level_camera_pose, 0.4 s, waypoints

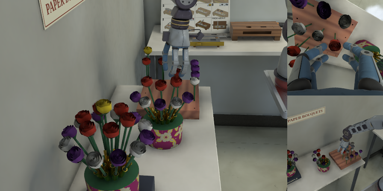R 82 452 1039, -14 99 -4, 27 0 -96, 41, tips 18 -28 146, 18 29 147, -18 28 146, -18 -27 147. Camera 575, -2 47 88, 100 5 0
R520613510486599496527500404041t500500500i500500500m500500500r500500500

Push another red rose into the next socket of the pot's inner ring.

R520613509486599496527500404038t500501500i500497500m500499500r500502500
